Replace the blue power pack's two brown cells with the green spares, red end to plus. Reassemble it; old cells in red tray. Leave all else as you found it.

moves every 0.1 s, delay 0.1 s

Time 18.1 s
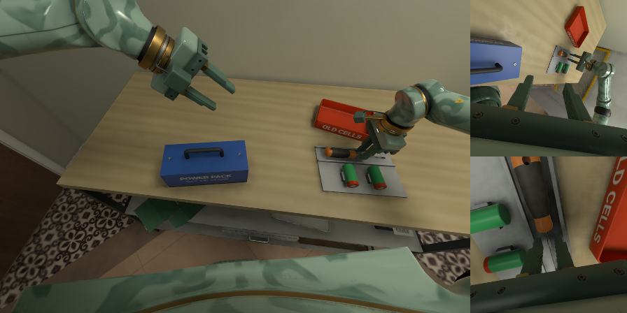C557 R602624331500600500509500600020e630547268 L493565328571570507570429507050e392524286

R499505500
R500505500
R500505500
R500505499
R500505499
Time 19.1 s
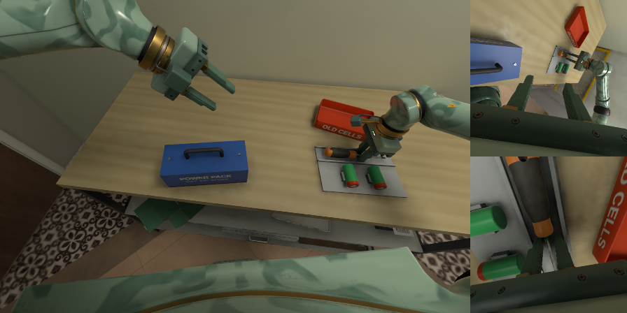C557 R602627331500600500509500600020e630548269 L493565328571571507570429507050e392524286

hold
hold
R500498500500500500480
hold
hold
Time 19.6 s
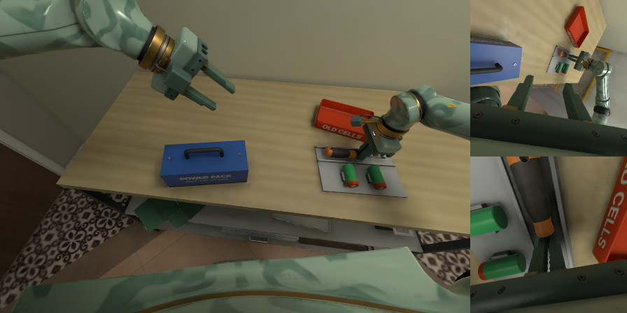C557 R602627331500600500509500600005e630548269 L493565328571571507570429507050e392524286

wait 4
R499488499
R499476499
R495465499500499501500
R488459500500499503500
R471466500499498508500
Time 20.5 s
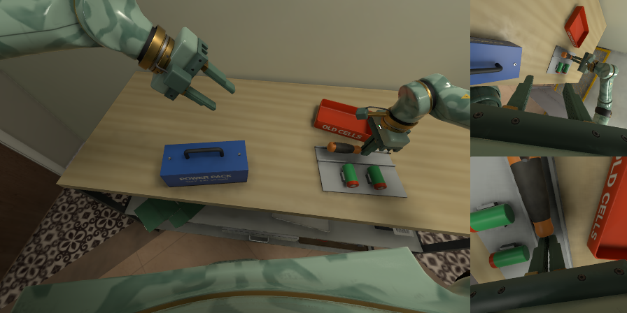C557 R600615331499600500508500600005e631544267 L493565328571570507570429507050e392524286

R455477500499497512500
R444486500499496514500
R439490500499496516500
R437491500500496517500
R436490500500496517500
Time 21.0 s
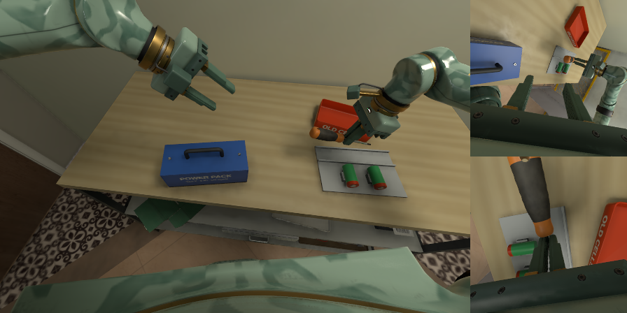C557 R573605331475597497501503600005e627547274 L493565328571571507570429507050e392524286

R436490500500496517500
R435490500500496518500
R436490499501497518500
R437489499501497517500
R443487500501497515500
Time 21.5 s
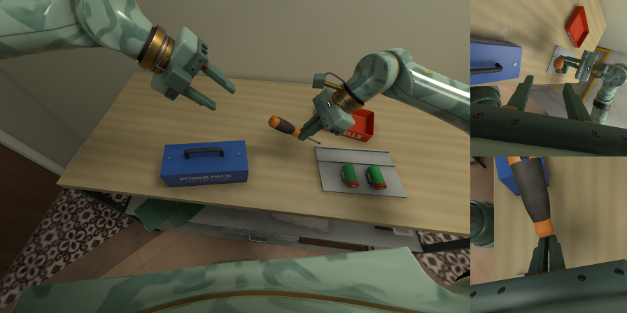C557 R538600331447584495493502600005e618556284 L493565328571571507570429507050e392524286

R449486500501498513500
R463486499501499508500
R479487498
R491491499
hold
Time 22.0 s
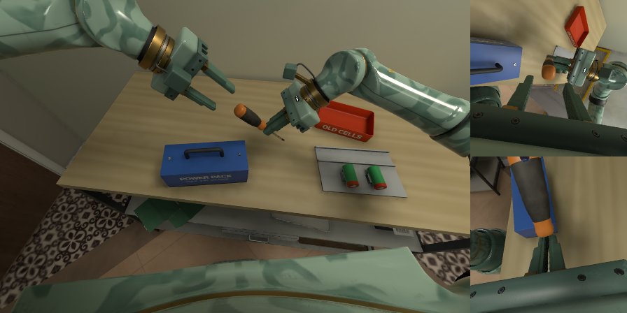C557 R518593330435576494490500600005e611560290 L493565328571571507570429507050e392524286

R499499500500500501500
hold
L501501499
L507506500
L514513501
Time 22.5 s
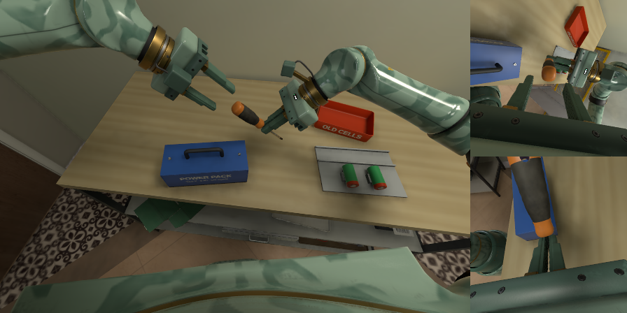C557 R517593330434575494490500600005e611560290 L493565328571570507570429507050e392524286

L520520502
L524524502
L524523501
L522521501500500499500
L518517501
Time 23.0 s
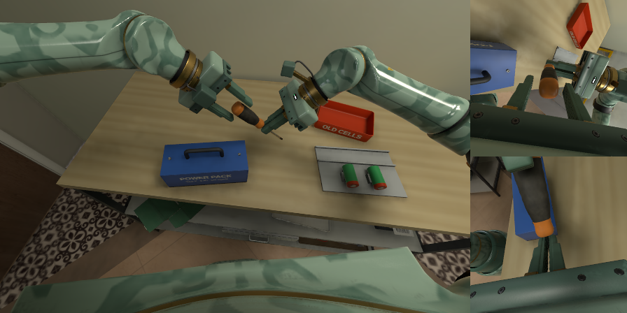C557 R517593330434575494490500600005e611560290 L504576329571571507570429507050e401528292

L513513500
L507507500
hold
hold
hold
hold
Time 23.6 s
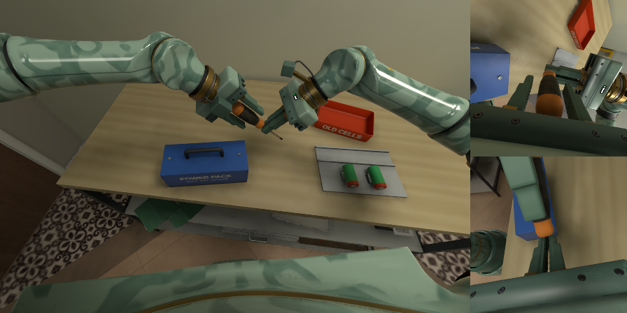C557 R517593330434575494490500600005e611560290 L510582330571570507570429507050e406532295

hold
L500499499
hold
L500499499
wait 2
L500499499500500501460
L500499500500500501460
L500499500500500500462
R500499499
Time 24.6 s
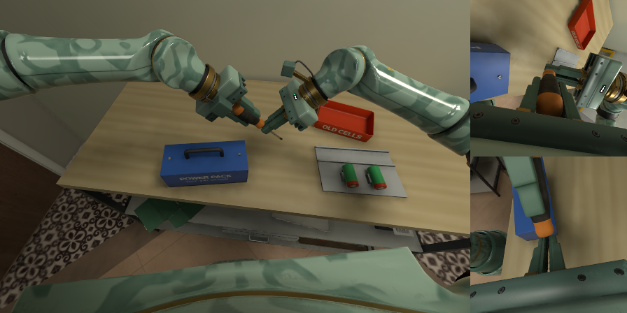C557 R517593330434575494490500600005e611560290 L510582329571571507570429507028e406531295

hold
hold
hold
R500500499500500500529
hold
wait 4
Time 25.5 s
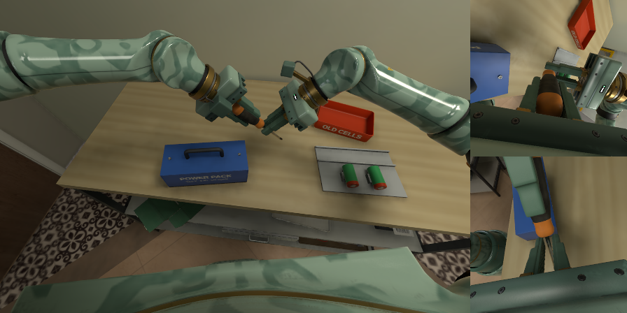C557 R517593330435575494490500600029e611560290 L510582330571570507570429507028e406531295

hold
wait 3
R507491500
R514483501
R522475501499502499500
R526472501496505498500
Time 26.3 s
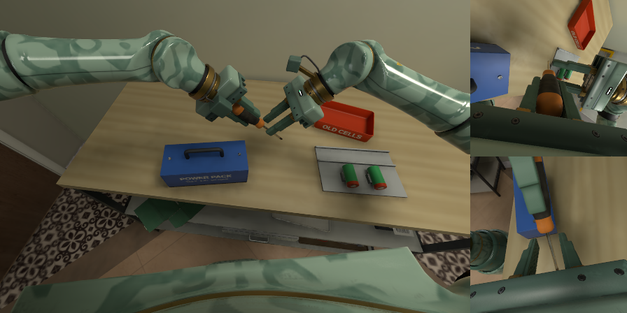C557 R522588331435575494491500600034e614556289 L510582330571570507570429507028e406531295

R524479499488514495500
R518489497481524492500 L500499499501500501500
R514497497478531489500 L498497497504504505500
R512501496476535488500 L497494495507509509500
R511502496476537488500 L495490493511515515500
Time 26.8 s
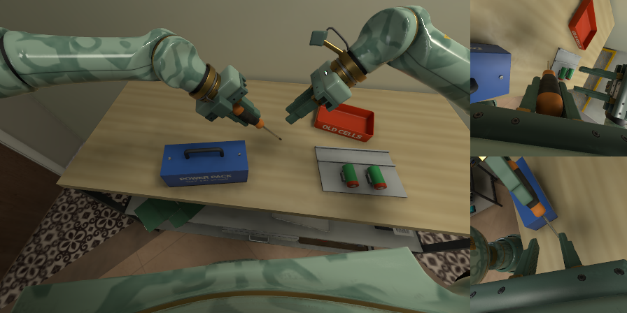C557 R533581330444583495533528590034e617550287 L509581329567574507574433501028e408527296

R510503496478538488500 L493486491514520520500
R511502495480540488500 L491483490514525522500
R511502495482541488500 L490483489512528523500
R511502496483542488500 L490482489510530524500
R511502496484542489500 L490481489508531524500
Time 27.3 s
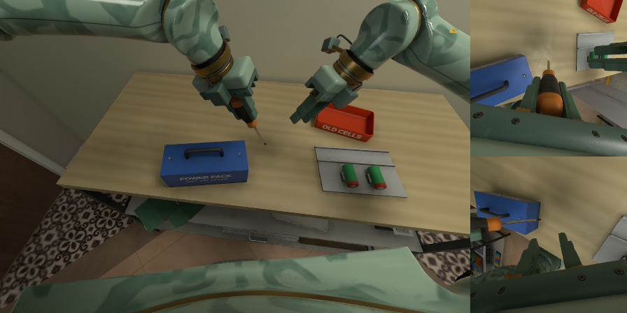C557 R538582328459591497585539536034e617548288 L505574324540591504584465458028e417511296

R511502496486542489500 L491482489505529522500
R511502495487543489500 L492483490503526520500
R511502495490543489500 L494488493501520514500
R511502496491544489500 L496491495500513509500
R511502496493545489500 L498495497499506505500
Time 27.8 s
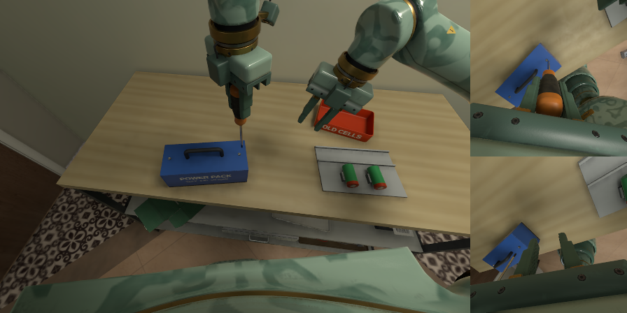C557 R544583326478597498586519452034e616547290 L501566320504600501558498419028e432496293

R511501495494545489500 L499498499
R510501496496542490500
R509501497498537492500
R507501497499528494500
R505500497500519495500
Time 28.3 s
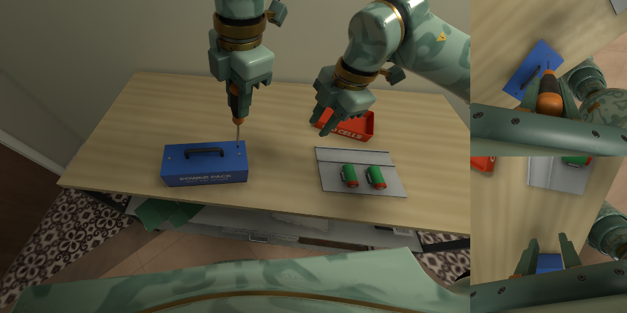C557 R550584324496600500526501403034e614546291 L500565319500600500554500416028e435495292

R502499498500509497500
hold
R500500500
hold
hold
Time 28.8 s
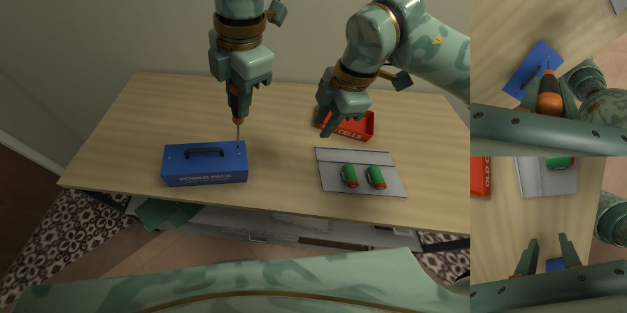C557 R552585324500600500508500400034e614546292 L500565319500600500554500416028e435495292

hold
L500499500500510500500
L500500500500522500500
L501500500500533500500
L501500501500543500500
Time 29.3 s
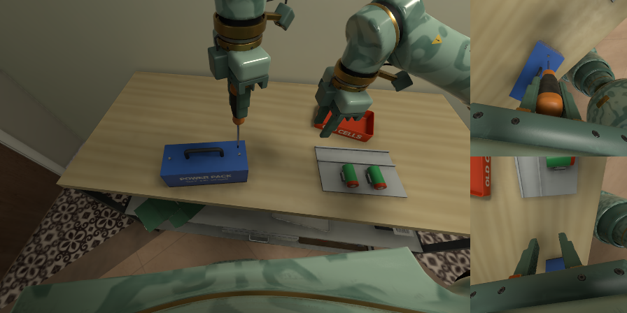C557 R552585324500600500509500400034e614546292 L500565319500600500533500406028e435495292

L501499501500548500500
L501499501500551500500
L501500501500551500500
L501500501500551500500
L501500501500553500500
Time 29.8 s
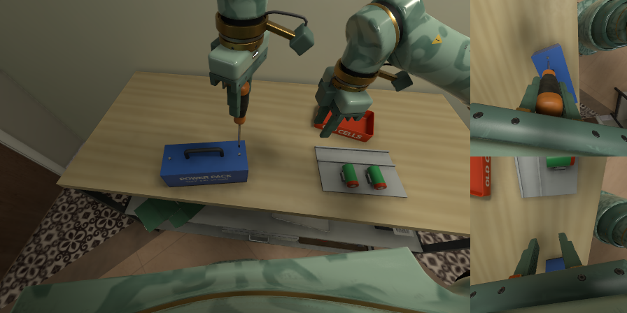C557 R552585324500600500509500400034e614546292 L501565320500600500444500417028e435497293

L500500501500552500500
L500500502500550500500
L501500502500545500500
L501500501500534500500
L500499500500523500500
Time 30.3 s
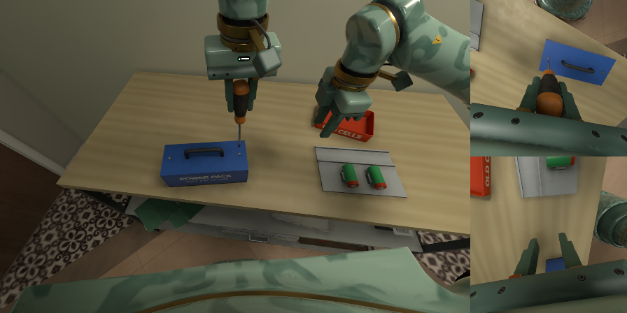C557 R552585324500600500509500400034e614546292 L502566321500600500400500495028e435498294

L500499499500511500500
L500499499500503500500
hold
hold
L500508499
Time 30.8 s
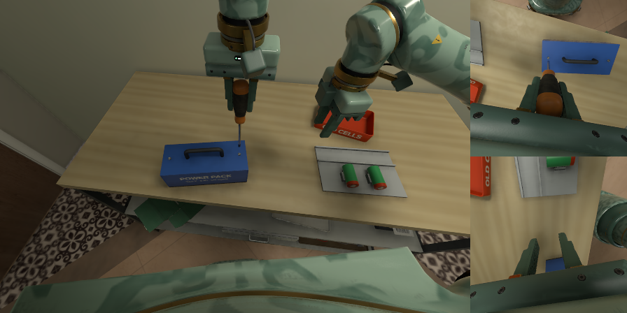C557 R552585324500600500509500400034e614546292 L502565321500600500400500510028e435498294

L501516499
L501517499
L500513499e501504502
L500512499
L500510499
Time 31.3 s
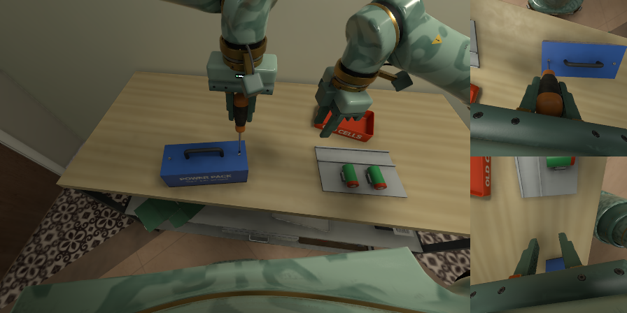C557 R552585324500600500509500400034e614546292 L502573321500600500400500510028e436501295

hold
L500504499
hold
hold
L499505499500476500500
L499506499500452500500
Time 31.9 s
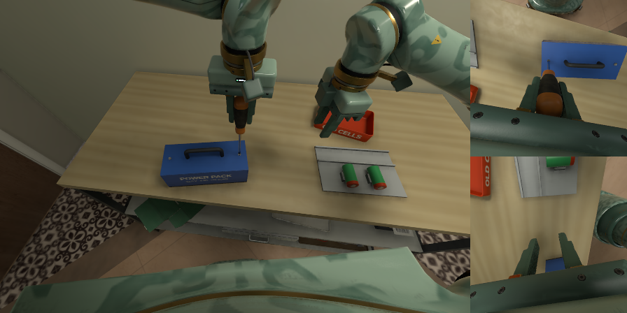C557 R552585324500600500509500400034e614546292 L502574321500600500400500505028e436502296

L499507499500443500500
L499507499500442499500
L499507499500442499500
L499507499500443499500
L499507499500443500500
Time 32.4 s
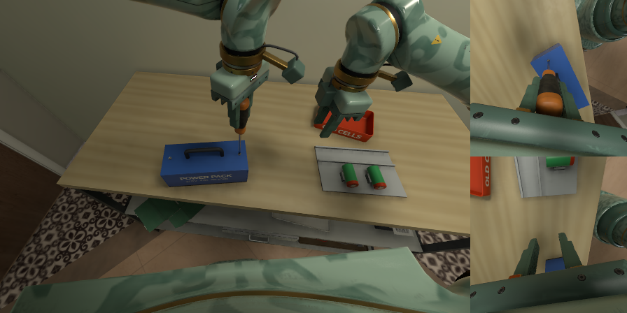C557 R552585324500600500509500400034e614546292 L502574321500600501448500415028e436502296

L500507498499442500500
L500507498500441499500
L500507498500442499500
L500507499499442499500e501502501
L501507499499443500500
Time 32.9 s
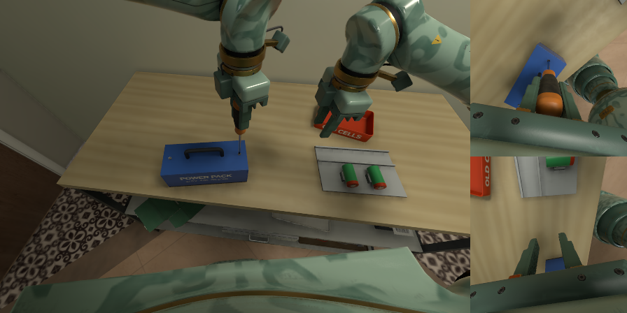C557 R552585324500600500509500400034e614546292 L502574320500600501552501414028e435502296

L501507499499442500500
L501507499500442500500
L501507499500442499500
L501507500499442499500
L501507501499442499500
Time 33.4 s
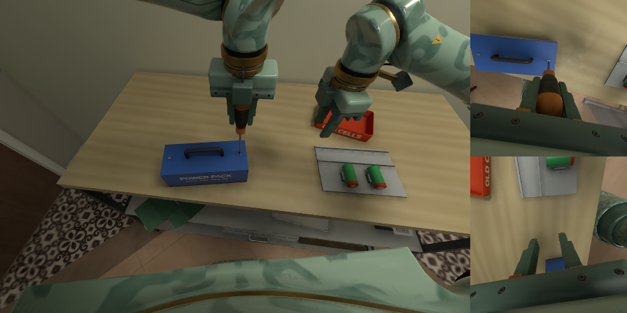C557 R552585324500600500509500400034e614546292 L502574320500600501600500507028e436501296

L501507500499443500500
L501507500500442500500
L501507501500442499500
L500507501499442499500
L500506501499446499500
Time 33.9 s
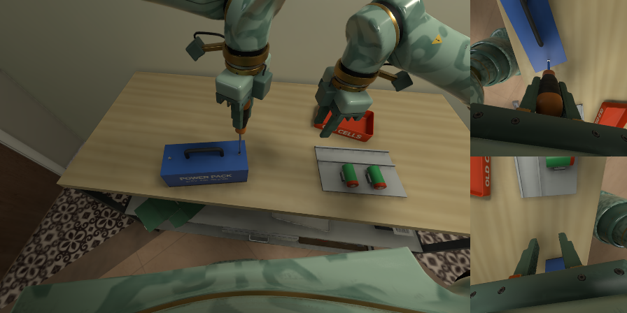C557 R552585324500600500509500400034e614546292 L503574321500600500529500596028e437501296

L500500500500467500500
L500493500500492500500
L500492499500521500500
L500495498500544500500
L500498498500554500500
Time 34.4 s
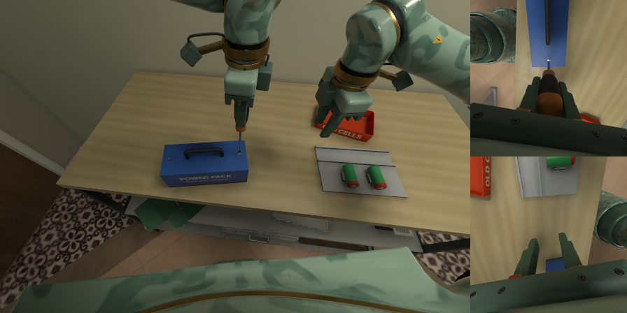C557 R552584324500600500509500400034e614546292 L503572320500600500525500597028e437500295

L500499498500555500500
L499500498500555500500
L499500499500556501500
L499499499500555501500
L499499499500556500500
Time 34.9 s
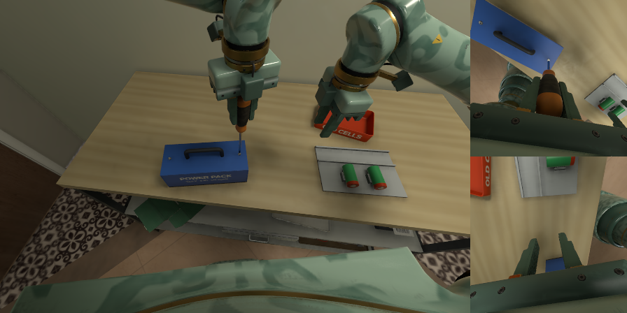C557 R552584324500600500509500400034e614546292 L503572320500600500597500526028e436501295

L498499499500557500500
L498500500500556500500
L499500500500556500500
L499499500500556500500
L499499500500556500500
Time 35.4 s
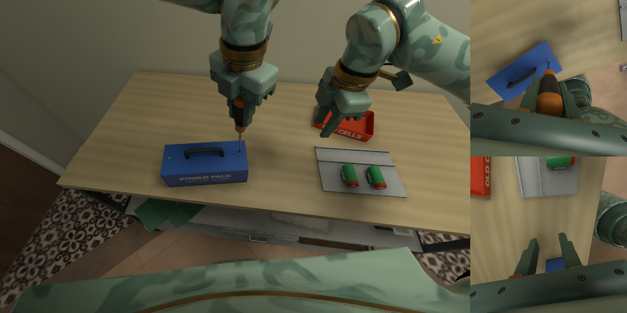C557 R552585324500600500509500400034e614546292 L502572320500600500569500427028e435501295

L499499500500556500500
L499499500500555501500
L500500501500557501500
L500500501499556500500
L500499500499555500500
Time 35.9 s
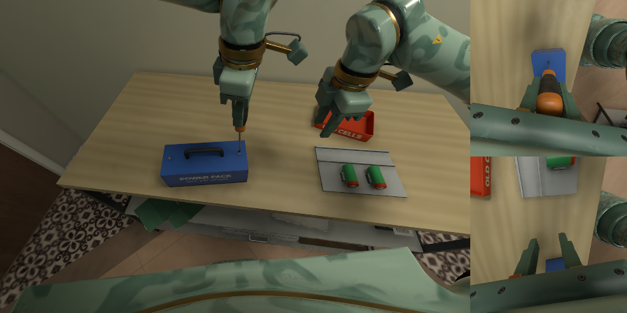C557 R552585324500600500509500400034e614546292 L501572320500600500469500405028e435501295

L500499500500556500500
L501499501500556500500
L501499500500556500500
L501500500500552500500
L500506500500532500500
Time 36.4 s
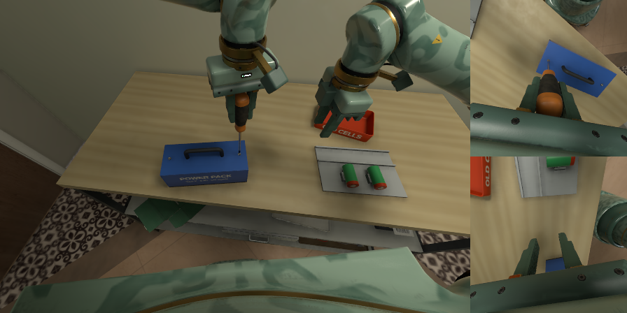C557 R552585324500600500509500400034e614546292 L502572321500600500400500490028e435502296

L500512499500511500500
L500509499
hold
hold
hold
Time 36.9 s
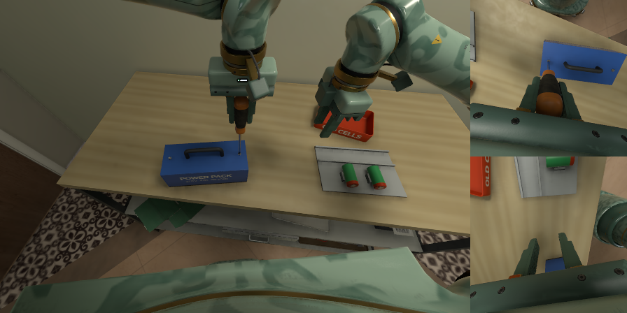C557 R552585324500600500509500400034e614546292 L502574321500600500400500500028e435503296

L499506500500476500500
L499505499500452500500
L499505499500444500500e500500500
L499505499500444500500e500500500
L499505499500442500500e498501500
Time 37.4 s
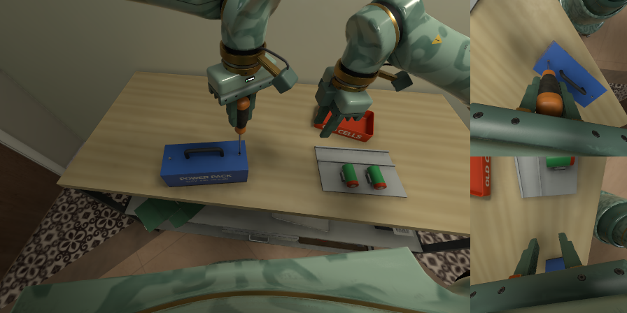C557 R552585324500600500509500400034e614546292 L502574321500600500421500438028e435503296

L499505498500443500500e498503501
L499505498500443500500e498503501
L499505499499443500500e501502501
L500505499499442500500e502500500
L500505498500443500500e501502501
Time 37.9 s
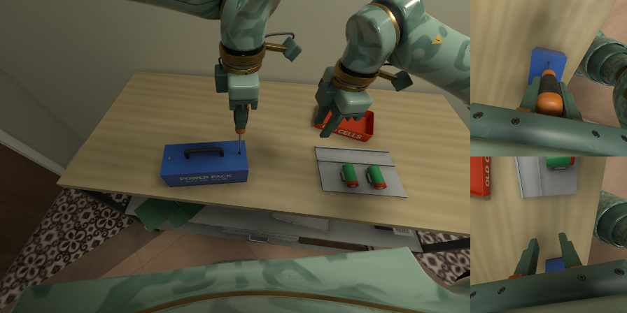C557 R552585324500600500509500400034e614546292 L502574320500600500517500401028e435502296

L500505498500443500500e501502501
L500505498499442499500e500502501
L501505499499442500500e502504502
L501505499499442500500e502504502
L501505499500443499500
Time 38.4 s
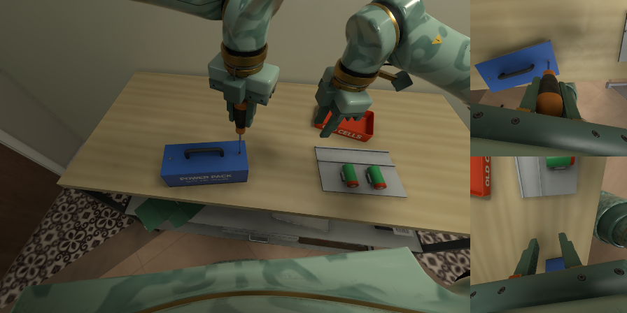C557 R552585324500600500509500400034e614546292 L502574320500600500595501467028e436502296

L501505499500443499500
L501505500499444499500
L501505500499443499500
L501505500499443499500
L501505500500443499500
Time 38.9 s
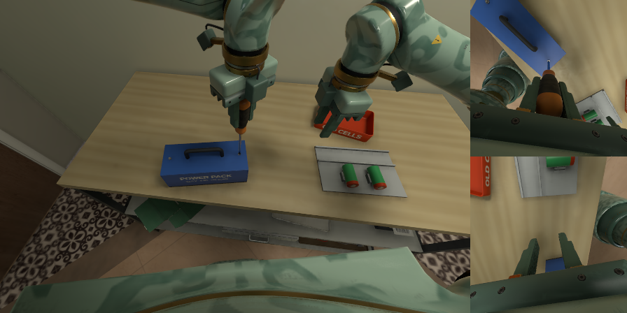C557 R552585324500600500509500400034e614546292 L503574320500600501574500568028e436502296

L501505501500443499500
L500504501499447499500
L500498501499467499500
L500491499500492499500
L500490498500521500500
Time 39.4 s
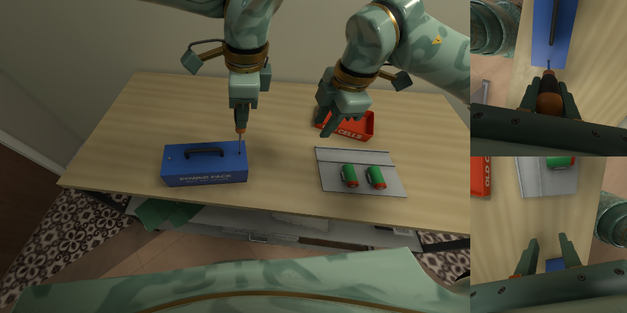C557 R552585324500600500509500400034e614546291 L503572320500600500503500600028e436502295

L500495498500544500500
L500499499500554500500
L500500499500555500500
L499500498500556500500
L499499498500556500500
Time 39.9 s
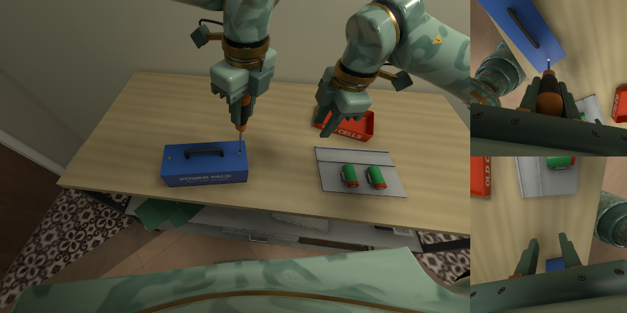C557 R552585324500600500509500400034e614546292 L503572320500600500577500563028e436501295

L499499499500556500500
L499499499500555500500
L499499499500556500500
L498499500501556500500
L498499500501556500500
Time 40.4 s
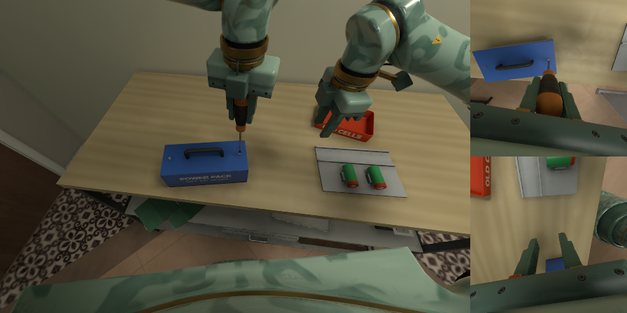C557 R552585324500600500509500400034e614546292 L502571320500600500593500462028e435501295

L499500500500556500500
L499500500500556501500
L499499500500556501500
L500499500500556500500
L500499501499556500500
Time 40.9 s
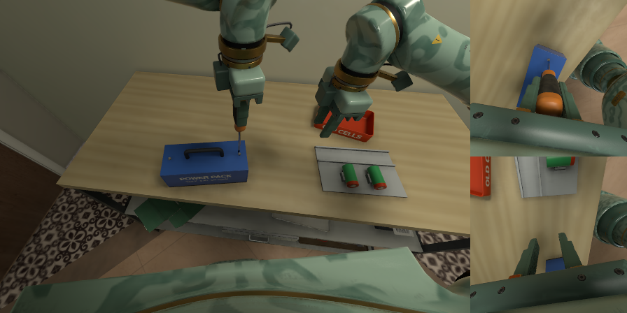C557 R552585324500600500509500400034e614546292 L501571320500600500511500401028e435501295

L500499501500556500500
L500500501500556500500
L500500500500555500500
L501499500500556500500
L501499501500555501500
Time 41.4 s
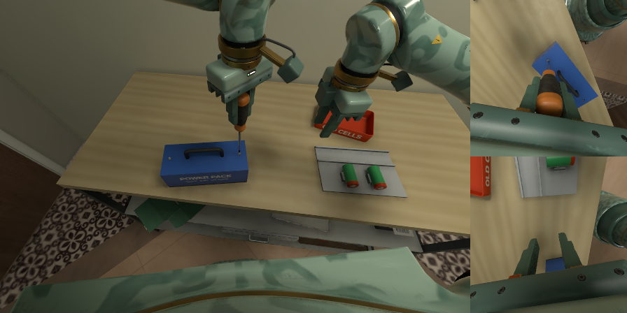C557 R552585324500600500509500400034e614546292 L502572321500600500418500443028e435502296

L501500500500552501500
L500506500500533500500
L500512499500512500500
L500509499
hold
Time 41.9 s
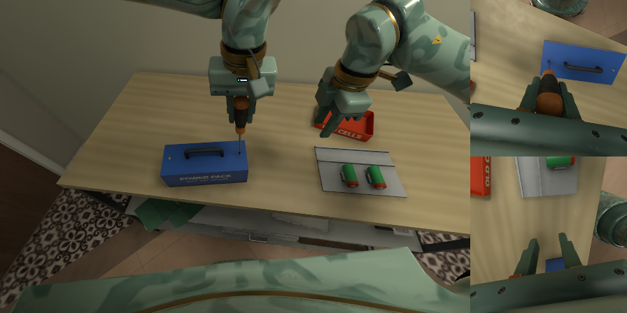C557 R552585324500600500509500400034e614546292 L502574321500600500400500500028e435503296

hold
hold
L499505500500476500500
L498505499500452500500
L498505499500443500500
L498505499500443500500
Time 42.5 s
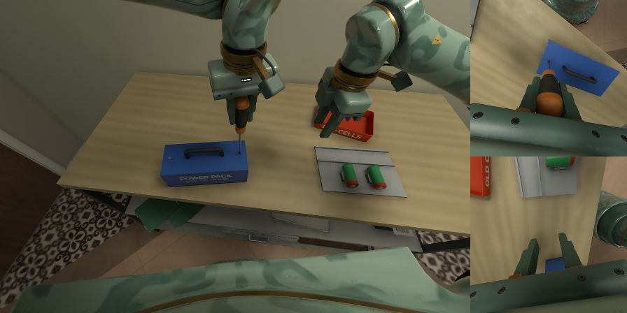C557 R552585324500600500509500400034e614546292 L502574321500600500406500466028e435503297

L499505498500443500500
L499505498500443500500
L499505498500444500500
L499505498499443500500e501500500
L500505498499442500500
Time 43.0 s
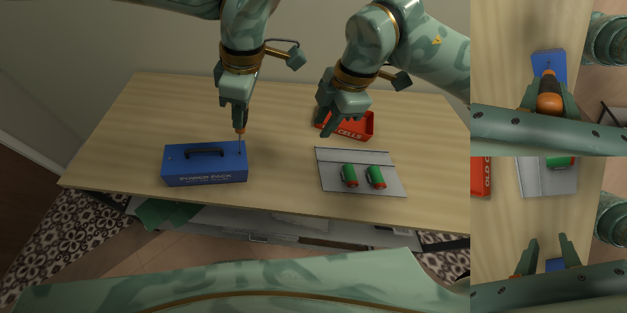C557 R552585324500600500509500400034e614546292 L502574320500600501484501401028e435504297

L500505498500443500500
L501505498500443500500
L501505499499443500500
L501505499499443500500
L501505499500443499500
